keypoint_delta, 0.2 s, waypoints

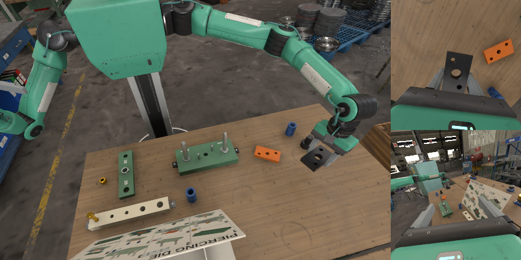R -492 278 367, 97 16 -17, -17 -2 -99, 110. L 379 596 386, -11 99 -7, -51 0 86, 56. Base. Camera 697, -6 74 67, 100 8 0

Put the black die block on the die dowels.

R500500500500500500500500500 L463466522503500495488500509 B500500500
